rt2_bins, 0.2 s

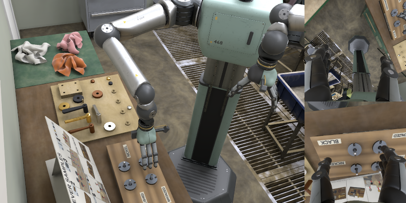R 511 -230 108, 6 4 -100, 80 60 7, 126, tips 0 -72 146, 23 71 147, 0 71 147, -23 71 147. L 395 117 428, 0 0 -100, 0 -100 0, 126, tips 0 76 145, 23 -74 147, 0 -74 147, -23 -74 147. Base. Camera 1307 -10 1160, -71 -18 -68, -31 95 6

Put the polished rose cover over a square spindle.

0 122 113 135 128 128 119 35 128 133 129 128 123 128 128 122 128 128 122 128 128 128 128 128 128 128 0 128 128 128 128 128 128 128 128 128 128 128 128 128 128 128
